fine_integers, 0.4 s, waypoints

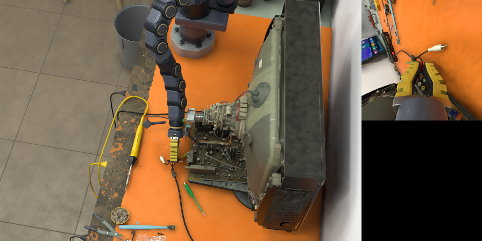R 505 25 41, 78 10 -62, -62 2 -78, 2. Camera 1390 167 1752, -51 -7 -86, -18 98 2
50495,2496,4124,-16800,16245,-7044,239

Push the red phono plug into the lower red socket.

50406,2887,4018,-16764,16411,-7256,0
